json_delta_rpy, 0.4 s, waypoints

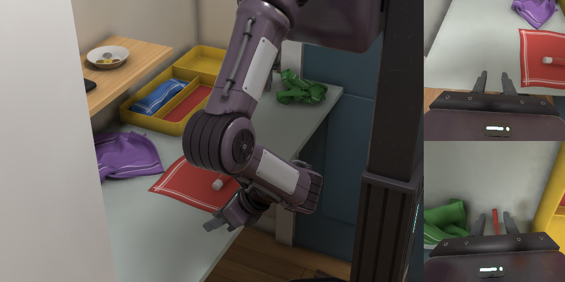R 414 -430 29, 0 0 -100, 98 18 0, 40. L 215 237 70, 70 0 -71, 0 -100 0, 33. Base. Camera -323 1167 995, 42 -72 -55, -88 -48 -3

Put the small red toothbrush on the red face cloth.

{"right": {"position": {"x": 0.4, "y": 0.8, "z": -14.3}}, "left": {"position": {"x": 0.2, "y": -0.2, "z": 0.1}}, "base": {"forward": 0.0, "left": -0.1, "turn_left": 0.0}}
